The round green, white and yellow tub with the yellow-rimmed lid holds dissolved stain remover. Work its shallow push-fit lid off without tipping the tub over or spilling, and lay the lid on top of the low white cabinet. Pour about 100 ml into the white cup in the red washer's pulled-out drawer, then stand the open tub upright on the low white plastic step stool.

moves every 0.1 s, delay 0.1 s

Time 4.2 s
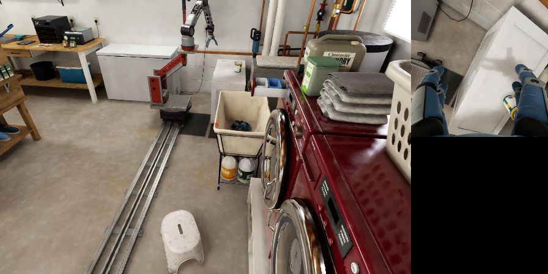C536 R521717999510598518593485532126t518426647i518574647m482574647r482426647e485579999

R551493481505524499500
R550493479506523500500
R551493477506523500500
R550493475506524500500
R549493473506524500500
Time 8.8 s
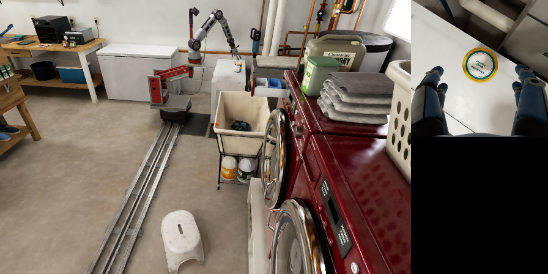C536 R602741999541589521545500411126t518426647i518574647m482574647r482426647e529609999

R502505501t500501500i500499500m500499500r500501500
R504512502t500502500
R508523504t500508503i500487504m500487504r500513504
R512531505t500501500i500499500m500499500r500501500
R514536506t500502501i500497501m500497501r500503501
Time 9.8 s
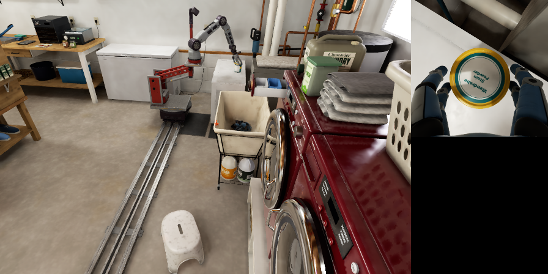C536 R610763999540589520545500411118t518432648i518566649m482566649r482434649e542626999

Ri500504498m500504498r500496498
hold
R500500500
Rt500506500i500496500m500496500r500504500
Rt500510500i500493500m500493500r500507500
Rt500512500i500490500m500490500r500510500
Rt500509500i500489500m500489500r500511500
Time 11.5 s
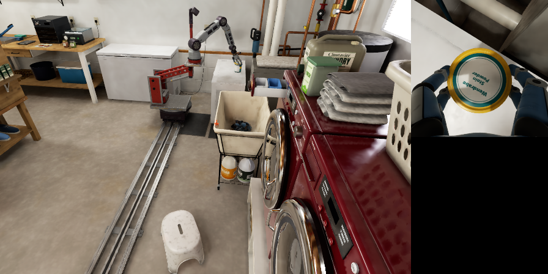C536 R611764999541589521545500411099t519443648i518558647m482552647r482447647e543628999

R498504499504499492500
R497503499505499491500
R497503499505500491500
R498503499504500492500
R499503500503500493500t499518501i500470500m500473499r500528499
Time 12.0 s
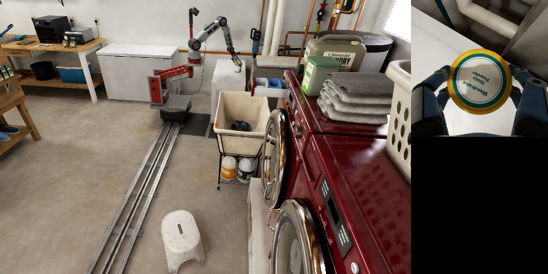C536 R610764999552582526545500411100t519442648i518558647m482552647r482447647e543628999

Rt500501500i500499500m500500501r500500501
Rt500499500i500501500
Rm500500501r500499500
Ri500500501m500499500
Rt500500501m500499500r500499500
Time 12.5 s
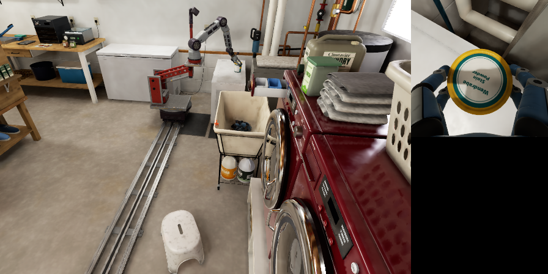C536 R610764999556578528545499411105t520440647i518561647m482555647r482445647e543629999

Rt500496500i500504500m500504500r500495500
Rt499492500i500509500m500511500r500488500
Rt499490499i500511499m500515499r500487500
Rt499495499i500507499m500510499
Ri500501499
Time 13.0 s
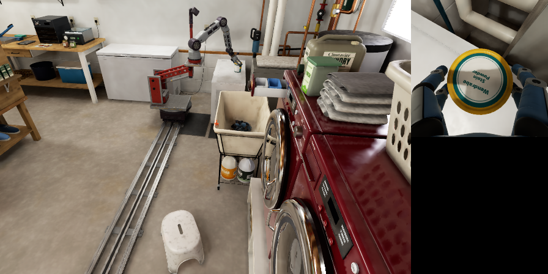C536 R610765999556578528545499411122t519432647i518569647m482565647r482435647e544629999

hold
R500500500500500501500i500498500
R501499500499500502500
R502498500497500505500
R502498501495500510500
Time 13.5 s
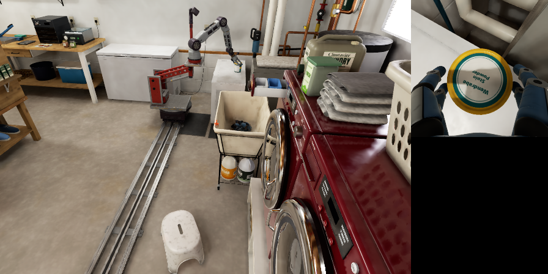C536 R610764999555579527545500411123t519431647i518570646m482569647r482430647e543629999

R502497501493500514500
R503496502492500516500
R503496502492500516500
R503497501492500516500
R503497501492500516500
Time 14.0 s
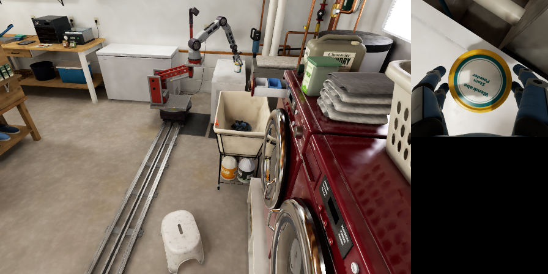C536 R611763999533593516545500411123t519431647i518570646m482569647r482430647e543627999

R503497502492500516500
R502497502492500515500
R502497501492500515500
R502498501493500512500
R502499500496500508500
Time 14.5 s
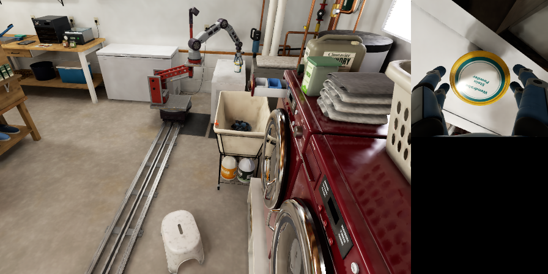C536 R611762999506600503545500411123t519431647i518570646m482569647r482430647e546634999

R500499500498500504500
hold
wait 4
Rt500504500i500496500m500496500r500503500
Rt500507500i500493500m500493500r500506500
Rt500510500i500490500m500490500r500509500
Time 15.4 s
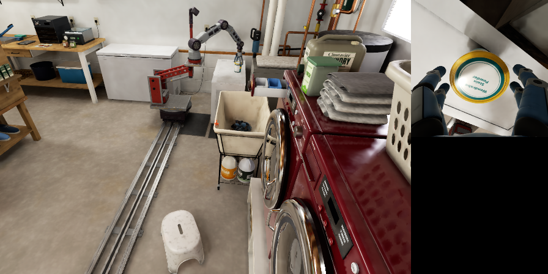C536 R611762999501600500545500411121t519431647i518569647m482568647r482431647e548637999

Rt500510500i500489500m500490500r500510500
Rt500507500i500495500m500495500r500504500
Rt500501500i500499500m500501500r500499500
Rt500497501i500494501m500494501r500505501
Rt500501502i500488502m500487502r500511502
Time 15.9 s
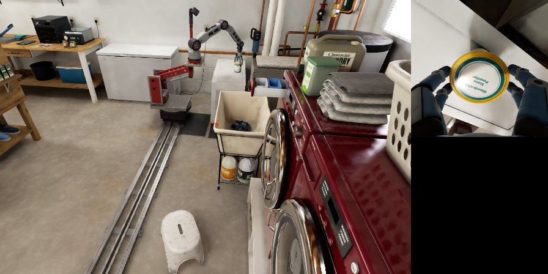C536 R611762999501600500545500411102t519441647i518559646m482560646r482439647e548637999

Rt500505502i500484502m500483502r500516502
Ri500485501m500485501
R500499501t500506501i500487501
R500497501
R500490501m500487501
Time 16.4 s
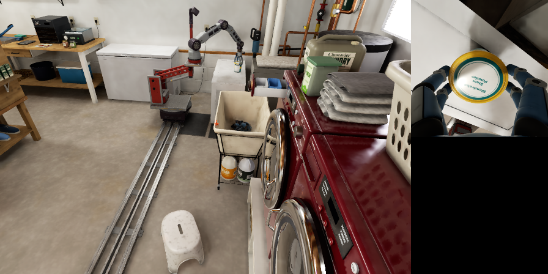C536 R611761999501600500545500411100t519440648i518556647m482556647r482439647e548637999

R500482500
R500479500r500517502
R500484500
R500490500
R500495500
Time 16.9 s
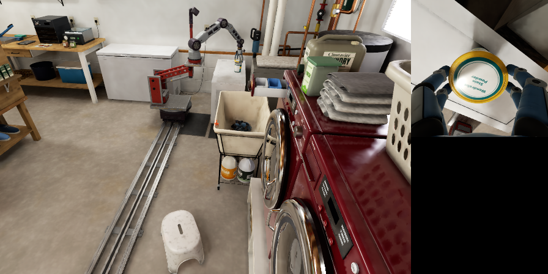C536 R611753999501600500545500411100t519440648i518556647m482556647r482439647e545632999

hold
hold
hold
R496500500
R488500501500499500500
R473500504500497500500
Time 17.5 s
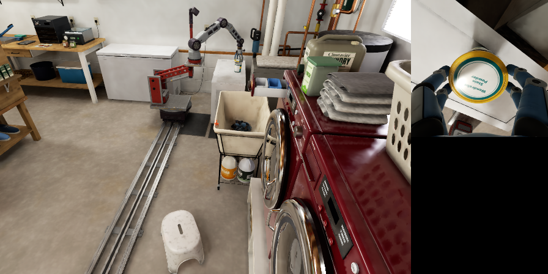C536 R610753999501600500546500411100t519440648i518556647m482556647r482439647e545631999

R460499506500496500500
R451499506500495501500
R448500506500494501500
R449504506500493500500
R453511506500494500500
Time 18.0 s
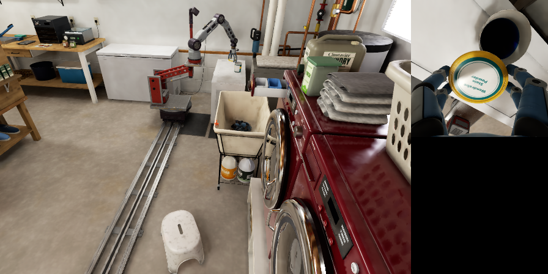C536 R587753999501600500553500415100t519440648i518556647m482556647r482439647e536621999

R465526504500495501500
R479539502
R491549501
R497552500500500500500
R500550500
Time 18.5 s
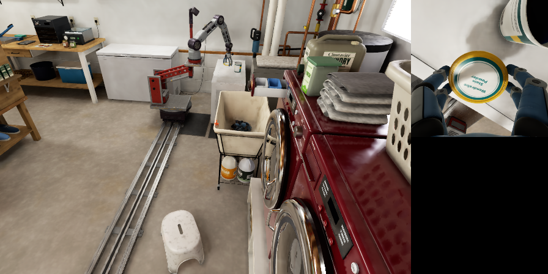C536 R574771999500600500558500419100t519440648i518556647m482556647r482439647e535625999

R500544500
R500534500
R500524500
R500513500
R500507500t500504501i500491501m500490501r500513502
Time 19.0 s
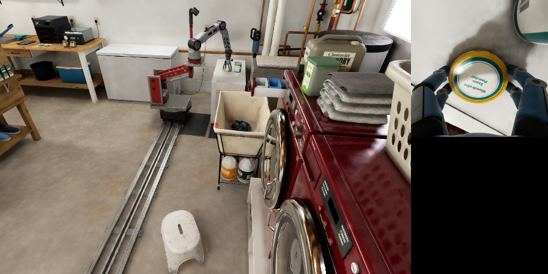C536 R574789999500600500558500419100t519440648i518556647m482556647r482439647e542641999

Rt500501500i500497500m500497500r500504500
Rt500499500i500501500m500501500r500499500
hold
Rt500499500i500501500m500501500r500499500
Rt500499500i500501500m500501500
Rt500497500i500504500m500503500r500498500
Rt500493499i500510500m500509500r500493500
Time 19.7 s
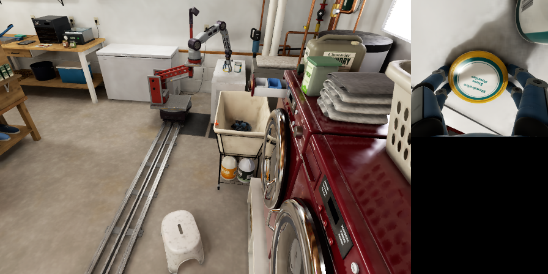C536 R575790999500600500558500419103t519438648i518557647m482558647r482437647e542642999

Rt500490498i500515499m500514499r500491500
Rt500490498i500515499m500514499r500494500
Ri500510499m500506500
Ri500501500m500499500
Rt500502501i500496501
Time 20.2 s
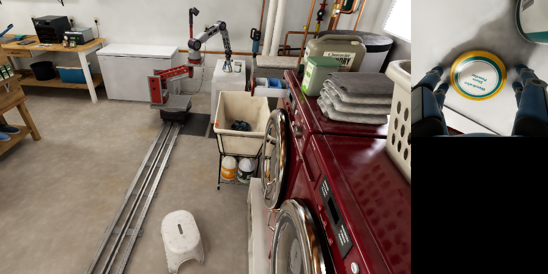C536 R575790999500600500558500419126t519426646i518575646m482573646r482429647e542643999

R500497500t500504501i500495501
R500492500
R500480500m500499500r500501500
R500467500t500502501i500497501m500496501r500504501
R500454500t500501501i500498501m500498501r500503501
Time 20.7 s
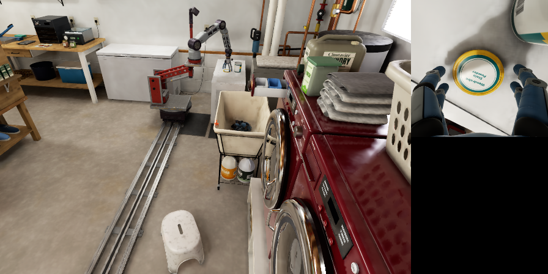C536 R575785999500600500558500419125t519430647i518570647m482569647r482429647e541639999

R501448500500500499500t500499500i500501500m500501500r500499500
R505446497502501497500t500498499i500503499m500504499r500497499
R510451494505502493500t500498499m500504499
R515463490508503489500
R518476487509504486500r500499500
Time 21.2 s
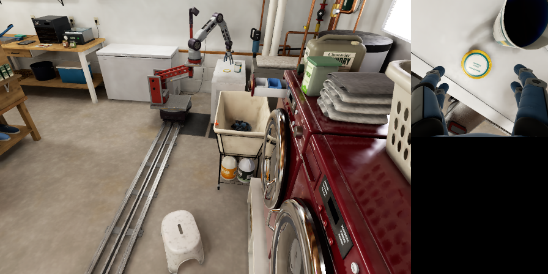C536 R577759999508600505557500418126t519429646i518571647m482571646r482429647e532619999

R521489486510505484500
R521496486511505483500
R520501487510504484500
R520500487509504484500
R519501486509504484500
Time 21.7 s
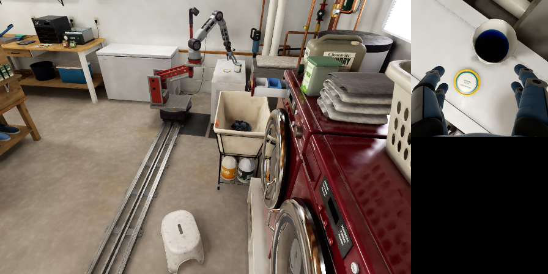C536 R589754999536591521550500413126t519428646i518572646m482572646r482428647e530612999

R517501487508504485500
R512502492505503489500
R507501496503501494500
R503500498501500497500
hold
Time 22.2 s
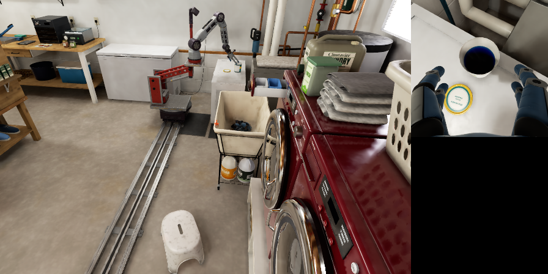C536 R596754999554580527546500411126t519428646i518572646m482572646r482428647e535615999

hold
R503505502t500502500i500498500m500498500r500501500
R507510504t500503500r500503500
R513520507t500508502i500490503m500489503r500510503
R518527510t500501500i500499500m500499500r500501500
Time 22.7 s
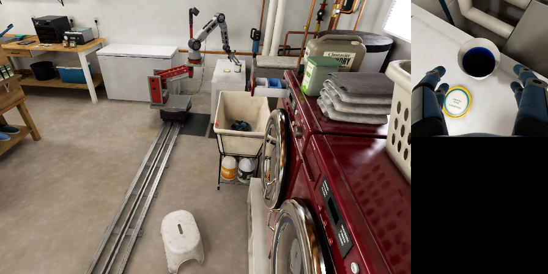C536 R598757999554580527546499411123t519431646i518570647m482570647r482430647e536617999

R522532511t500501501i500497501m500497501r500502501
R521530511t500507502i500488502m500488502r500512502
R518526509t500499500i500501499m500502499r500499499
R513520507t500501500i500498500m500498500r500502500
R508512504t500495498i500508498m500508498r500493498
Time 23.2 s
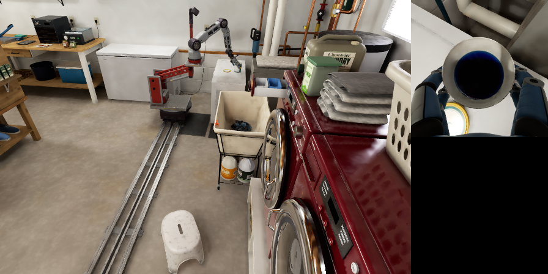C536 R608772999554580527546499411111t519435648i518562648m482562648r482438649e545632999

R504505502
R502501501
Rr500498499
R500500500
Rt500504500i500499500m500499500r500500499
Rt500508500i500496500m500496500r500504500
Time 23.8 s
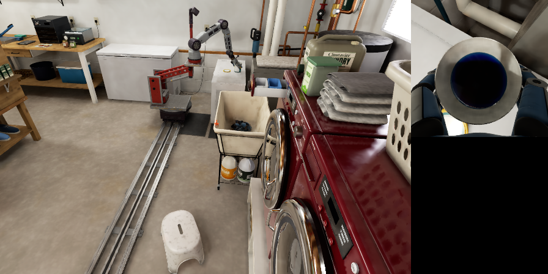C536 R610774999554580527546499411120t519432647i518568647m482568647r482432647e547636999

Rt500511500i500492500m500492500r500508500
Rt500510500i500490500m500490500r500510500
Rt500507500i500490500m500489500r500511500
Rt500505500i500490500m500489500r500511500
Rt500502500i500489499m500489499r500511500
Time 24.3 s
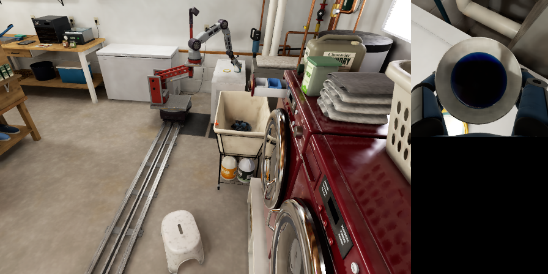C536 R610774999554580527546499411095t519445647i518556647m482555647r482444647e547636999

Rt500491500i500490500m500489500r500501500
Rt500502501m500492500r500510500
Rt500520501i500472499m500473498r500532498
Rt500539497i500456492m500457492r500552490
Rt500539495i500449488m500450488r500555487
Rt500534496i500447487m500448487
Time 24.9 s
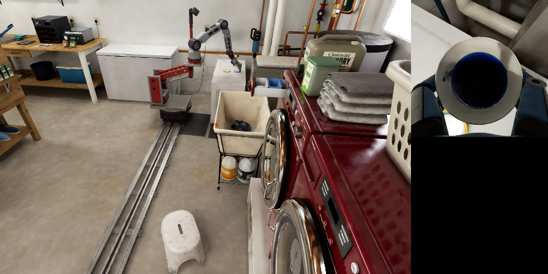C536 R610774999554580527546499411088t519448647i518552647m482550647r482449646e547636999

R500497500501500500500i500446487
R500493500
R501481501
R501467501
R500453500
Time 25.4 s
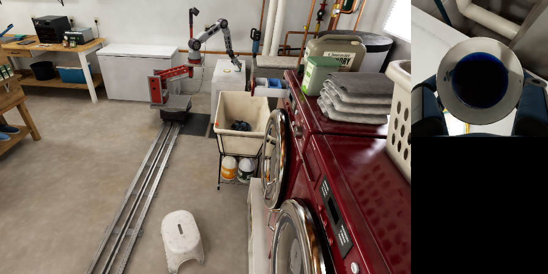C536 R610769999554579527546500411088t519448647i518552647m482551647r482449646e546634999

R499446499
R499442500
R499442500
R499441500
R499442500
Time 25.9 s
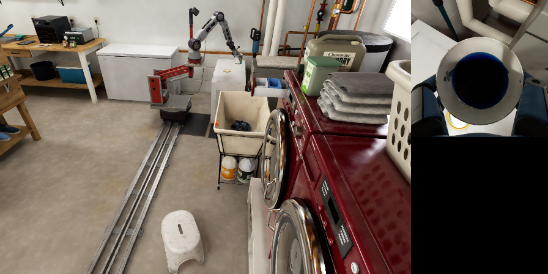C536 R610741999554579528546500411088t519448647i518553647m482551647r482449646e533614999

R498443499
R497442499
R496442498
R496442498
R495442498
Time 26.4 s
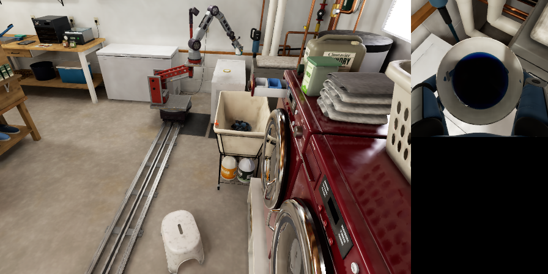C536 R608712999554579528546500411088t519448647i518552647m482551647r482449646e517597999

R494442498
R493442497
R493442497
R493442497
R494442497
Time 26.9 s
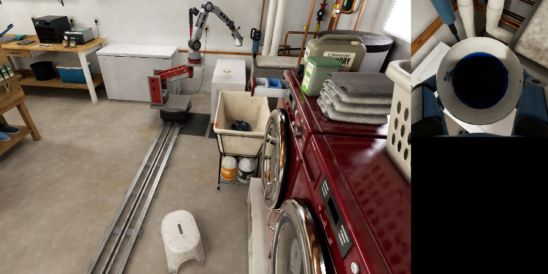C536 R605682999554579528546500411088t519448647i518552647m482551647r482449646e500587999

R493442497
R493442497
R493442497
R493442497
R493442497
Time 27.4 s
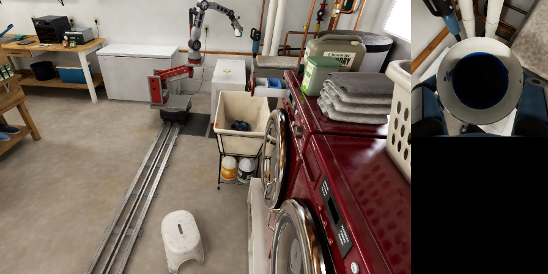C536 R601653999554579528546500411088t519448647i518552647m482551647r482450646e486582998

R493442497
R493442497
R493443497
R494445497
R494448498
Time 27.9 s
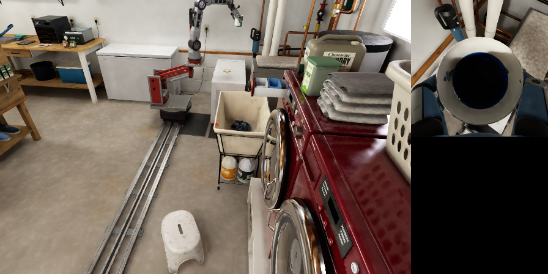C536 R597623999554579528546500411088t519448647i518552647m482551647r482450646e480580994

R496458498
R497469499
R499481499
R499489500
hold
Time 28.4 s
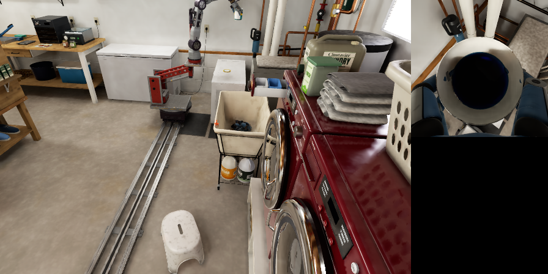C536 R595606999554579528546500411088t519448647i518552647m482551647r482450646e480580995

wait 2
B500499500
B500496499
B500492499
R499498499 B500489498
B500485497
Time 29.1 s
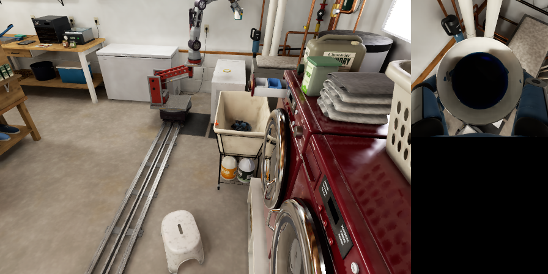C536 R595606999554579527545500411088t519448647i518552647m482551647r482450646e480580993

B500482497
B500477496
B500474496
B500470495
B500467494
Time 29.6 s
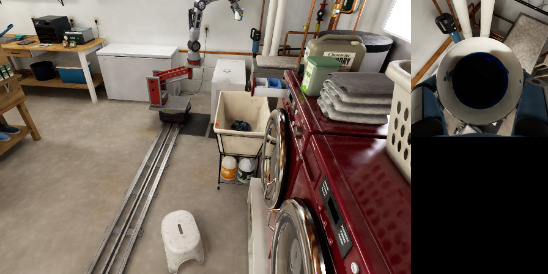C536 R594606999554579527544500410088t519448647i518553647m482551647r482450646e479580982

B500463493
B501460493
B501457492
B501454492
B502450491
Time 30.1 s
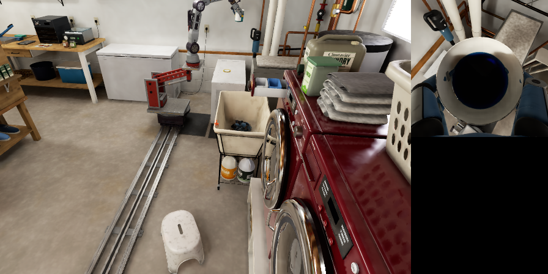C536 R593606999555579525542500409088t519448647i518552647m482551647r482450646e476580960

B502447491
B502445490
B503442490
B504439489
B505437489
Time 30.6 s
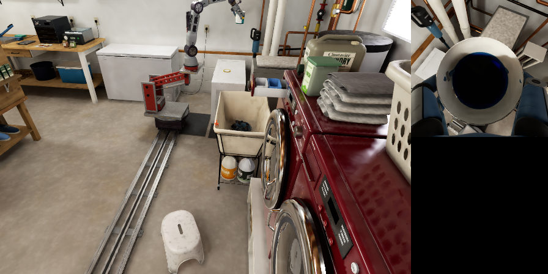C536 R591606980556579524539500408088t519448647i518552647m482551647r482450646e473580929

B505435488
B505433488
B506430488
B508429488
B509427487
